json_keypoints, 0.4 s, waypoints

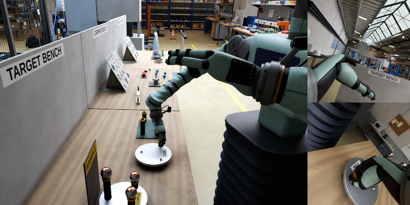R 347 -299 57, 0 2 -100, 10 99 2, 18, tips 14 24 104, 20 54 105, 5 54 105. L 482 239 569, 19 -96 -23, -92 -10 -38, 81, tips 13 10 103, 18 -89 104, 3 -89 105. Base. Camera 678 619 672, -28 -88 -39, -96 29 2
{"right": {"points": [347.6, -301.4, 177.0, 345.4, -317.3, 56.6, 349.2, -279.8, 57.4], "thumb": [14.5, 23.8, 104.3], "index": [20.3, 53.9, 105.2], "middle": [5.4, 54.2, 105.0]}, "left": {"points": [458.5, 354.0, 596.6, 435.1, 234.6, 550.5, 527.9, 244.2, 588.3], "thumb": [12.7, 10.3, 103.3], "index": [17.8, -89.0, 104.3], "middle": [3.4, -89.5, 105.3]}, "base": [0.0, 0.0, 0.000]}

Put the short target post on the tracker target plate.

{"right": {"points": [343.9, -298.2, 176.3, 337.8, -302.9, 56.0, 356.1, -289.3, 56.7], "thumb": [14.4, 38.6, 99.3], "index": [18.9, 46.3, 103.0], "middle": [4.7, 46.1, 102.3]}, "left": {"points": [459.4, 354.8, 596.2, 436.1, 235.5, 549.9, 528.8, 245.1, 587.7]}, "base": [0.1, 0.0, 0.000]}
